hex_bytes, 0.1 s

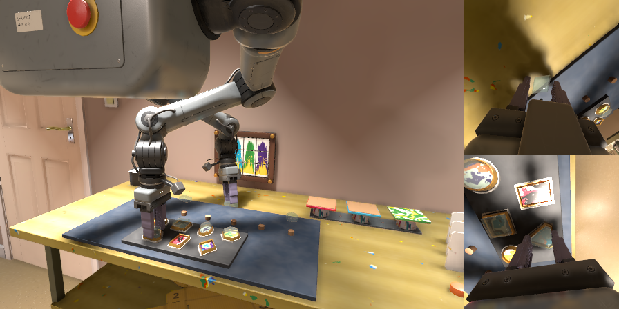R -204 340 654, 0 100 0, -33 0 -94, 40. L 3 358 923, 12 96 -26, 36 -29 -89, 45. Base. Camera 387, 0 20 98, 100 -2 0

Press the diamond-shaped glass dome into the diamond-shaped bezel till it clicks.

800800815800800800AED8007FF8007F37FF800E7C800800800
